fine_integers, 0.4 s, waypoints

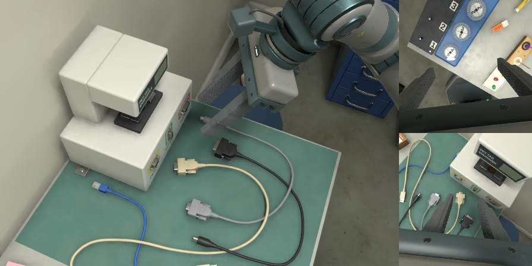R 317 -614 183, 45 -17 -88, -25 -97 6, 50. L 653 -51 246, 0 0 -100, 0 -100 0, 128. Camera 478 -270 707, -21 -50 -84, -95 32 5
31747,-61412,18310,29150,-3479,7341,5027,65297,-5143,24607,-31399,0,34,12800

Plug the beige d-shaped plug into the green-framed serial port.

31757,-61477,13515,29149,-3480,7352,5027,65276,-5092,19765,-31406,-5,17,12800
